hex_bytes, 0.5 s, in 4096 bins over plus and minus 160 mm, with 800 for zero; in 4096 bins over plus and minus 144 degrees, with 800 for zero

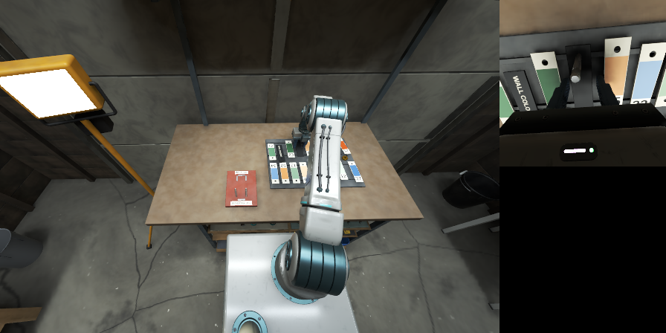R 285 764 704, 0 100 0, 100 0 3, 44. Base. Camera 795, 0 81 59, 100 0 0

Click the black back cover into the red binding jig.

7FB80380A800800800F61800800800
